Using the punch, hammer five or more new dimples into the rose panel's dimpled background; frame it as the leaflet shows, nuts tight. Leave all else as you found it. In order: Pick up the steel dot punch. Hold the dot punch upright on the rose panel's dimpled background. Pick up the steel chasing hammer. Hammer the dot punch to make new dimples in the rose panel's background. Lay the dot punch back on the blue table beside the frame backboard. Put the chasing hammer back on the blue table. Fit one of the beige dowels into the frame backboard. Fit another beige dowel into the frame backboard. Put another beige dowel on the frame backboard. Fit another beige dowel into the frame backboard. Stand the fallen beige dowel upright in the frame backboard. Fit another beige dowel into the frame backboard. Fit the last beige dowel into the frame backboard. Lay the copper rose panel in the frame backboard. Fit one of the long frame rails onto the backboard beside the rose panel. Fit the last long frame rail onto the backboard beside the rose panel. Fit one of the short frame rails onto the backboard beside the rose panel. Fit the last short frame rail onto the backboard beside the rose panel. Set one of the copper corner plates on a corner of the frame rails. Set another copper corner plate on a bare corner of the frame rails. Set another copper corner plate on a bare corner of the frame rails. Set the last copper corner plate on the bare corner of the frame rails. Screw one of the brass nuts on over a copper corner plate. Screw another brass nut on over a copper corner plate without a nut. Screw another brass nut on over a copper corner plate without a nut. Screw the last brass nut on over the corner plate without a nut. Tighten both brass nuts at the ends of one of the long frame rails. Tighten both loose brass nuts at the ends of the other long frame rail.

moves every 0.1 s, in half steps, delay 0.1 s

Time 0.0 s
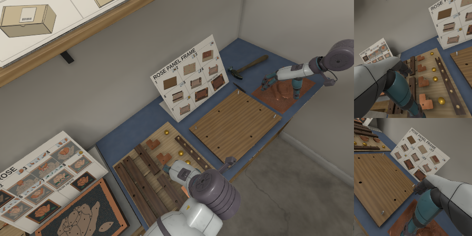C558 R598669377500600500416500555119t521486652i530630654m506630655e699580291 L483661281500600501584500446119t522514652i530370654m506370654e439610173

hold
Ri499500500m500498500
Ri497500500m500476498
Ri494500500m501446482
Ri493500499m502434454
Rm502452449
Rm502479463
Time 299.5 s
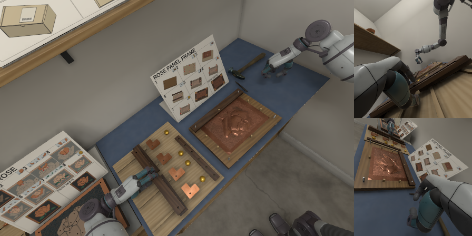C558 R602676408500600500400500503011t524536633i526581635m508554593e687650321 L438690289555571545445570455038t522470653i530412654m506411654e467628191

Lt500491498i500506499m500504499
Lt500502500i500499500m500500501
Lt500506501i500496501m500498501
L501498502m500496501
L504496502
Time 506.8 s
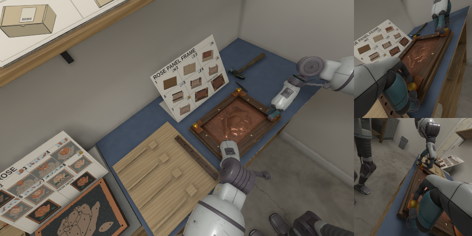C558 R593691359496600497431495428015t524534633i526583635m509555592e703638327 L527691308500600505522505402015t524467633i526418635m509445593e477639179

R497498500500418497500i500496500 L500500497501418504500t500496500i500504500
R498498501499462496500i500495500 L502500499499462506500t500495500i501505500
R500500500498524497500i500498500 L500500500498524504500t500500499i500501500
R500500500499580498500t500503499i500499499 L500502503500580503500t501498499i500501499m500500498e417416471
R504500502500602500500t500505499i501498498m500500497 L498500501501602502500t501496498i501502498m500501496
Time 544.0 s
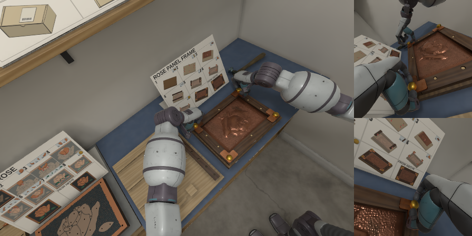C558 R559691405500600505451495587014t523533633i526581634m509555580e671655320 L493691353502600503446504416015t524466633i526418635m509444580e474632219

R502498503498462504500m500498509 L500500500504462499500m500500507
R500498503t501500500i500501501m500500507 L498498501503488500500m500501506
Rm500501505
Rm500501504 Lt500501500m500501503
hold
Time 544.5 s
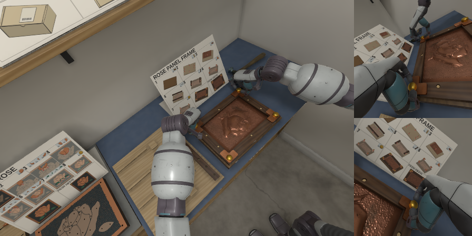C558 R559691405498600504437495578014t524534633i526582635m509554591e675652323 L492691353502600505462506408014t524466633i526417635m509446590e477637215

hold
Lm500500501
L501500502m500500502
hold
L500500500
Lt500499500
hold
Re489514485
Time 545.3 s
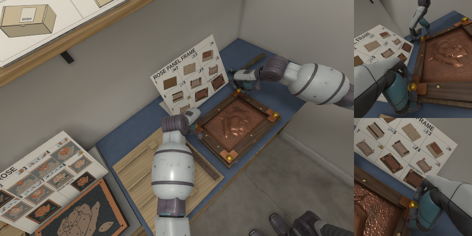C558 R560690405497600504437495578014t524534633i526582635m509554592e675652323 L493691353502600505462506408015t524467633i526417635m509446592e477637215

Re474532467
Re461540457
Re456538453
R500498503e453536453
Re450534452
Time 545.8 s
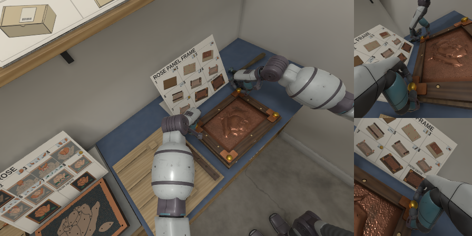C558 R559690405497600504437495578014t524534633i526582635m509554592e665661312 L493690353502600505462506408015t524466633i526417635m509446592e477637215

R500502500502500499500e449532453
Re430536442
Re433528445
R500500500e445518459
Re465510476
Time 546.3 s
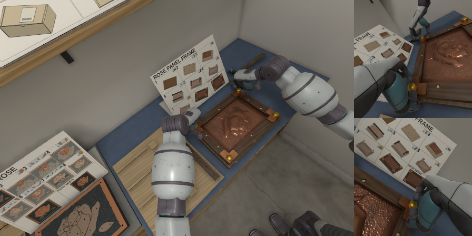C558 R559690405497600504437495578015t524533633i526582635m509554592e651668300 L493690353502600505462506408015t524466633i526417635m509446592e477637215

Rt499501500
hold
hold
hold
R497502500500468500500t501500500 L499500498498468501500e523530483
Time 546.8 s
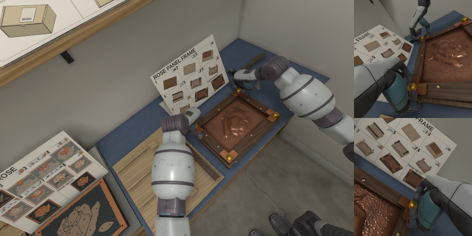C558 R560690405497600504437495578014t523534633i526582635m509554592e649668299 L493690353502600505462506408015t524466633i526417635m509446592e477637215

R497504500500436500500 L500502497498436501500
R501502502498424501500 L503504498500422500500m500500501
R500502500498418501500e527452574 L500498500501416502500e562560487
R497500502498410501500 L500500497500412503500
R496500501497404502500 L499502496500404503500
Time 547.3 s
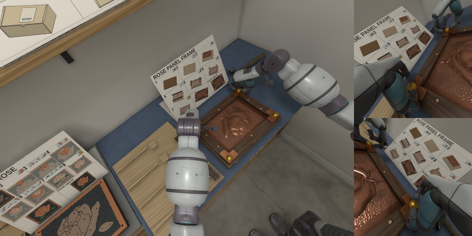C558 R559691404496600503404496527014t524534633i526582635m509554592e658658318 L493691353500600505522505403014t524466633i526417635m509446593e491652211

R498500501496398501500e459428590 L500502497500396503500
R498500501497392500500 L503500498498390504500
R494498499497386500500 L504498499498386504500
R496494501497406500500t500503500i500497500 L503498500499406506500t500497500i500503500e589516588
R497496500497448500500t500505500i500495500 L504500499496448505500t500496500i500505500
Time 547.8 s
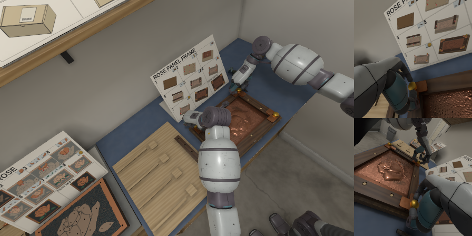C558 R558691404496600498424496435014t524534633i526582635m509554592e642636339 L493691352497600503593504464014t524466633i526417635m509446593e519665229

R500500497497504500500 L499500498498502504500t500496500i500505500
R502500499499562498500t500499500i500499500 L497500500500562503500t500500499i500500499
R504500499499598498500t500501499i500498499m500500499 L496498498500600503500t500498498i500502498m500500497e402476413
R504498499500610500500t501504498i501496498m500499496e582594413 L497496500500610500500t501496498i501504498m500501496
R503496500501610502500t501506497i501495497 L496496501500608497500i501505498
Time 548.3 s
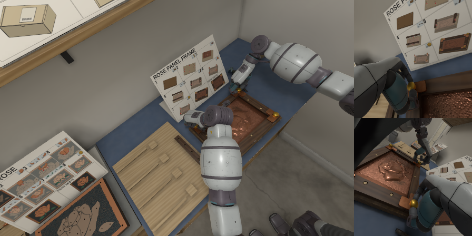C558 R559691404497600498405496468011t524535633i526579636m509554592e653649329 L493691352495600503573506432011t524464632i526420635m509446591e504660217

R503500500502602503500m500500496 L497500502502602496500t500494499i501506498m500500496
R503498500502596503500t501506498i501495498m500500496e519564414 L498498501502596496500m500500496
R502498499503590500500m500500496 L498498501502590496500m500500496
R502498499503584500500m500500496 L500498503501584494500m500500496
R502498499503580500500m500500496 L498498504501580494500m500500496
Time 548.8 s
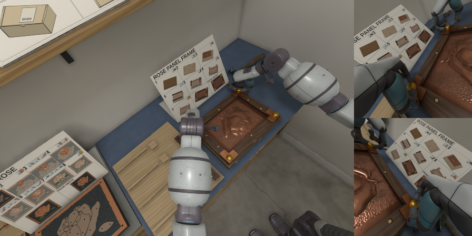C558 R559691405497600502416496554009t524537633i527578635m509554585e656664307 L493691353498600504492504400008t524463633i526421635m509446585e481643212

R502500499503580500500e435536424 L500500503501580494500m500500496
R502498499502580499500m500500497 L500500503500580497500e470448554
R500498497503580498500 L500500503500580497500m500499497
R499500498502584496500m500501498 L501500504498582497500
R500500497500588497500e405494465 L502500503498586497500
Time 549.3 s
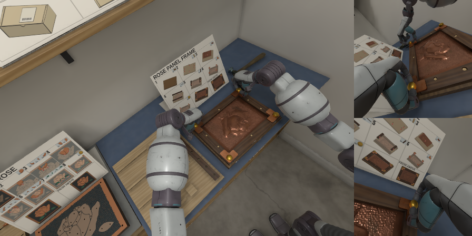C558 R560691404498600504475495597009t524537633i527578635m509554580e635671290 L493691353502600504427504432009t524462633i526421635m509446580e476632227

R498500497500590497500e440482509 L504498502499590498500
R496500495502592496500m500501499e460472544 L504500502497594500500
R498500497501596494500e455460560 L505500504497596500500
R498500497499600496500e442446570 L506498501497598500500
R496498498499602498500e439436579 L506498501498602501500m500499500
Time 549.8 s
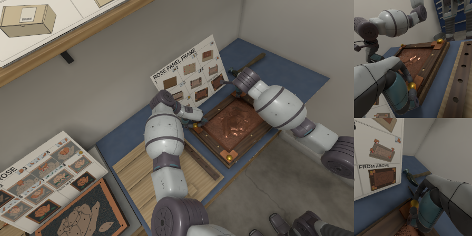C558 R560691403502600504557495582009t524537632i527578635m509556579e621662299 L494691353505600501401505511009t524463633i526422635m509445579e484621256

R498498497499574498500t501502499i500498499e454446563 L506498501497576502500t500498499i500502499
R499498498498534497500t500499500i500499500 L504498499497534502500t500499500i500499500m500501500
R500498500499476498500i500501500e537508513 L503498500498476501500t500501500m500501500
R501498502500420500500t500499500 L500500500498420501500i500499500
R504500502500390500500t500499500i500501500e644544501 L499500498498390501500t500501500i500499500e443552381
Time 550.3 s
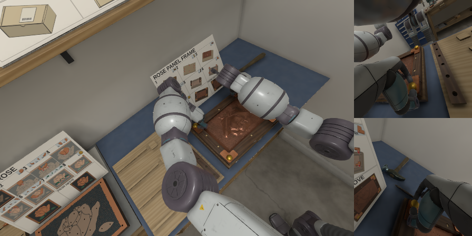C558 R560691403504600503576495564011t524536633i526580635m509556579e626659307 L494691353504600498407505536011t524465633i526421635m509445579e486620259

R504496502501384502500t500498500i500502500 L496496498502384499500t500502500i500498500
R503496500500390503500t500498500e646510517 L496494498503390498500
R501498502500398503500 L498498497503396498500t500501499
R501498504501404504500m500499502 L497498500504404499500i499499500m500500505
R500500503499410506500m500499504 L499500498504412499500m500500507e495540402
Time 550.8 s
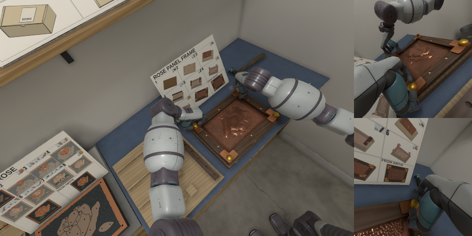C558 R560691404502600505486495599015t524534633i526582635m509556579e660661313 L493691353503600501420503440014t524467633i526419635m509446579e476631227

R500500503498414504500m500500507 L500500497504416499500i500499500m500500507e528566420
R500498503498418504500i499501500m500499509 L499500498504418499500m500500508e542570432
R501498504498420504500m500500507 L499500498503418500500m500500507
R500498503498420504500m500500506 L499498498503420500500
R500498503496422505500 L500500497504420502500
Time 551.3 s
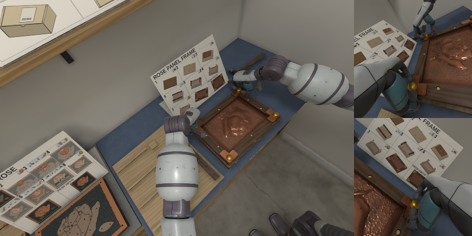C558 R559691404498600504420496560015t524533633i526583635m509554589e678648327 L493691353501600504484504401015t524467633i526418635m509446591e484645212

R498498504495422504500m500500503 L500502497502420503500
R498498504497420502500 L500500500501420502500
R498498504498418501500 L500498500500418503500
R497500502498414501500 L502500499500414503500
R496498501498410501500 L503500498500410503500
